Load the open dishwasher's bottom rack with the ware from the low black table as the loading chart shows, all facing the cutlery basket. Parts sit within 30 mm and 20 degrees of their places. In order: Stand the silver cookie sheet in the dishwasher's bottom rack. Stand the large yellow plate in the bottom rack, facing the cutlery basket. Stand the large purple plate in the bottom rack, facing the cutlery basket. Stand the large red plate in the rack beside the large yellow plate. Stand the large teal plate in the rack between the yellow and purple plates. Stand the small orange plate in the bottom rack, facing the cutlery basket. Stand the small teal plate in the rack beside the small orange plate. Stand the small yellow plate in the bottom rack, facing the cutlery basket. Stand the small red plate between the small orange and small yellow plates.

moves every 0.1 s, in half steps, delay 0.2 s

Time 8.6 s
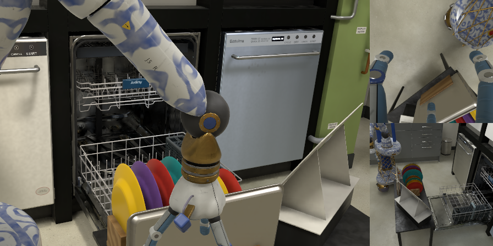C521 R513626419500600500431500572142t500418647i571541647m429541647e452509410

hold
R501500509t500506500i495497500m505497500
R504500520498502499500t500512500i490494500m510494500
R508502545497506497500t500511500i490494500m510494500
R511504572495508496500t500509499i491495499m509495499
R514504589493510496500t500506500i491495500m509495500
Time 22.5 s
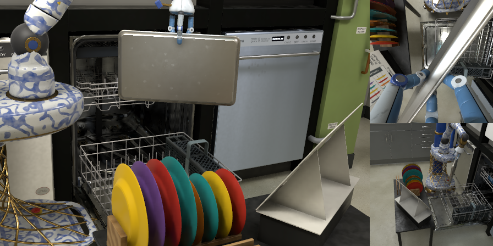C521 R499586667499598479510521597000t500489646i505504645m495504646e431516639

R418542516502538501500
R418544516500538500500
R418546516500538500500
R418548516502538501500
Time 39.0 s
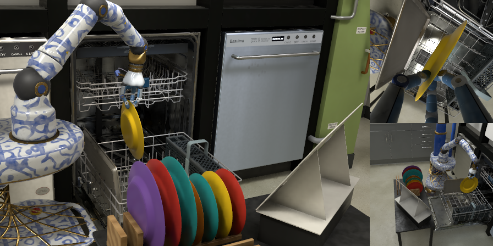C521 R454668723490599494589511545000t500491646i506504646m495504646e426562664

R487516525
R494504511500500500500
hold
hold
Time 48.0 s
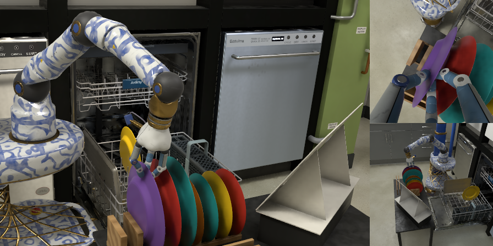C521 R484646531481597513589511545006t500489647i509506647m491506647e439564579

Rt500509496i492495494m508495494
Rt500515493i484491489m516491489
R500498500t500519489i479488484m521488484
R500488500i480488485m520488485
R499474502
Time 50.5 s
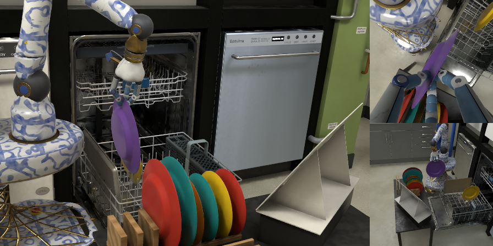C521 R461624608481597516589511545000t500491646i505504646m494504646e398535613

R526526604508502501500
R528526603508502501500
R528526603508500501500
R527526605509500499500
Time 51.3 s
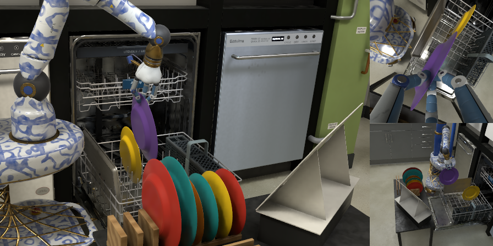C521 R473637653480595525589507545000t500491646i505504646m494504646e414539619

R527526605509502499500
R527526605509502499500
R527526605509500499500
R527526605508500501500
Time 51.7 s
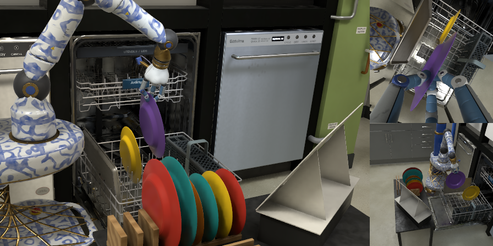C521 R479643676479594529589506545000t500491646i505504646m494504646e426544626

R523528605508502501500
R519532604509502499500
R515536605509500499500
R509540603506500500500
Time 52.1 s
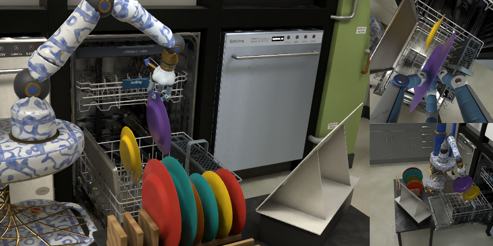C521 R484649698479592533589504546000t500491646i505504646m494504646e436553635

R500546599506502500500
R492552597
R485556592504502499500
R479556586
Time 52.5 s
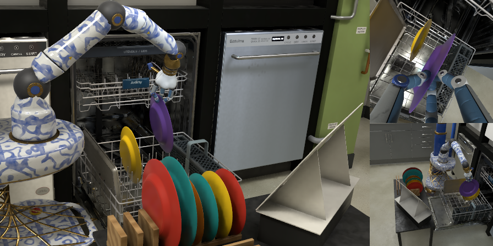C521 R485659720479591536589503546000t500491646i505504646m494504646e444565647

R477550573
R478544558
R484532539
R490518522
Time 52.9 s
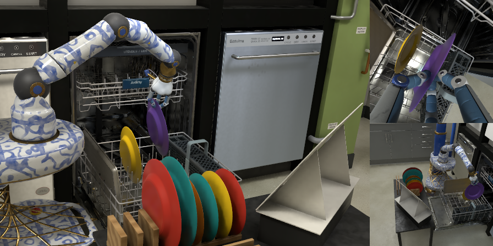C521 R481671737479591536589503545000t500491646i505504646m494504646e446576659

R494506511
hold
hold
R501494498502500501500m518488486
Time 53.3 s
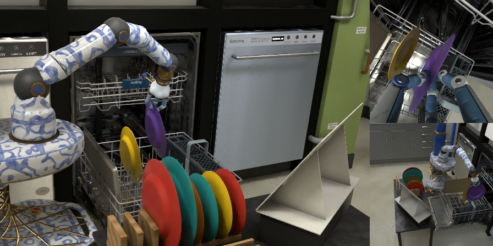C521 R479675742479591537589502545000t500491646i505504646m495504646e445581663

hold
R500496500
R501502503502496501500
R502508505502492501500
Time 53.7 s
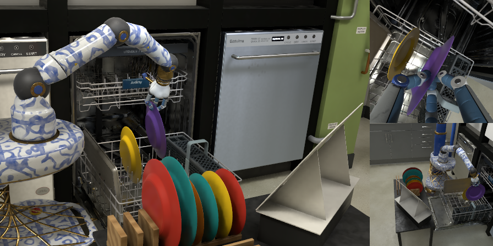C521 R479675742479590538589502545000t500491646i504504645m495504645e446581663

R506520508500492500500
R506532508500492500500
R514540509
R523540512501498498500
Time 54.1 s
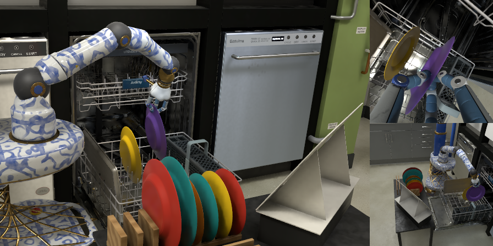C521 R479679743477590537587502550000t500491646i503504645m495503646e447585664

R528542516
R531540515
R525536513
R516534508
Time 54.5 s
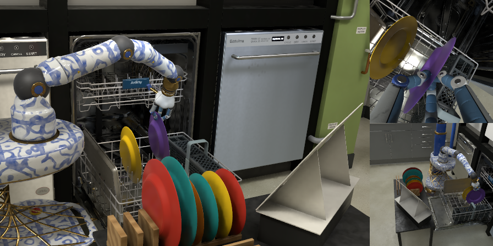C521 R484689746476590536586502552000t500491646i503504645m495503646e449597668

R509534503m520489485
R506532502
R502526501
R502522501t500513493i487490490m515491489
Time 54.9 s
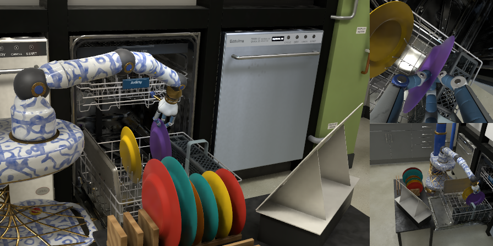C521 R488697748476590536586502552000t500491646i503504645m495503646e450609670

R502510501t500505498i495497497m506497497
Rt500499500i499500500m500501500
Ri501500500m499500500
Rt500499499i502500499m499501499
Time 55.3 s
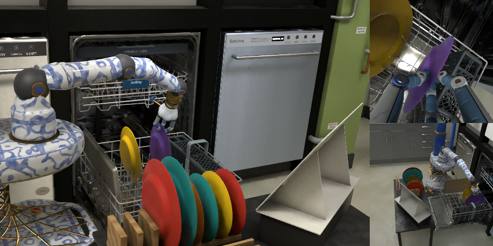C521 R488702748477590536586502551000t500490647i503505645m494504646e451614671

Rt500498499i502501499m499501499
Rt500495499i506503499m495503499
Rt500489500i511505501m490506500
Rt500489500i513506501m489507500
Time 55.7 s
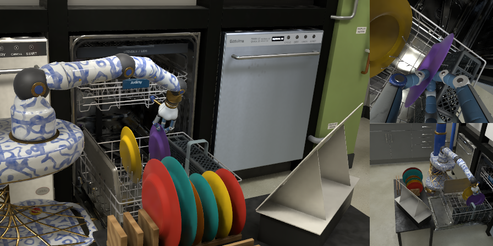C521 R488701748477590536586501551005t500487646i506506645m491504646e451613671

Rt500493500m492505501
Ri506502501
hold
Rm499501500
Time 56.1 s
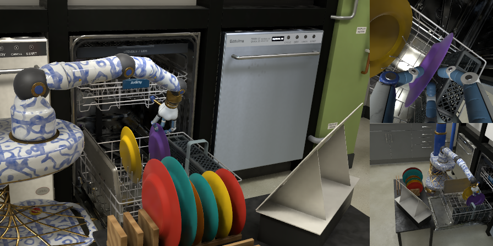C521 R488701748477590536586501551029t500476646i519512646m481511646e451613671

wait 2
R500486500
R502468501
R503438497
R505416487t500499500i502501500m499501500
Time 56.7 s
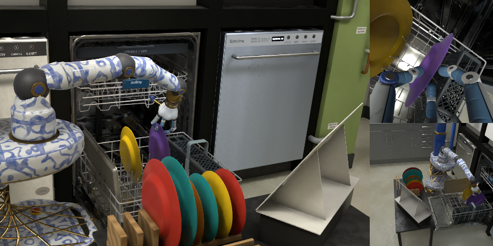C521 R488700748477590536586501551032t500476646i520512647m479512646e451613671

R502414458498500499500
R501428430494500500500
R500444409492500499500m499500500
R497462398492500499500
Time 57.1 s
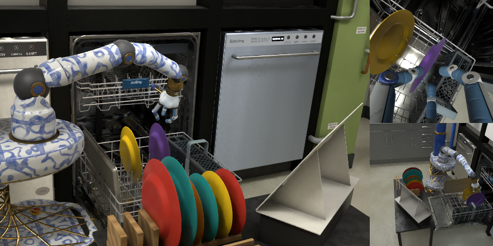C521 R489683742478591536586501551034t500475646i522513647m479513646e451592664

R497468393492500499500
R499470394492500499500
R499470394492500499500
R497470393490500499500
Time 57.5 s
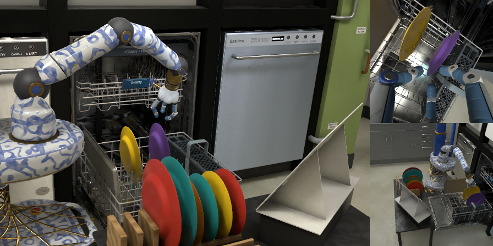C521 R488675723479592532586503550035t500475646i522513647m478513646e449577654

R497468393490500499500
R499468394492500499500
R499470394492500499500
R499470394490500499500
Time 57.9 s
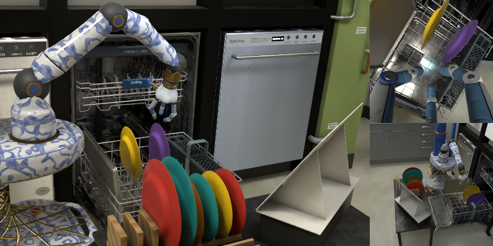C521 R487668699481594526587504550035t500475646i522513647m478512646e445564642

R499470392490500499500
R499470394492500499500
R499470394492500499500
R499470394492500499500
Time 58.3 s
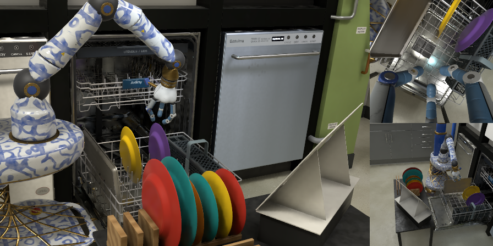C521 R487662676483596521587505549035t500475646i522513647m478512646e439554632

R499470394492500499500
R499470394490500499500
R499470394490500499500
R499470394492500499500
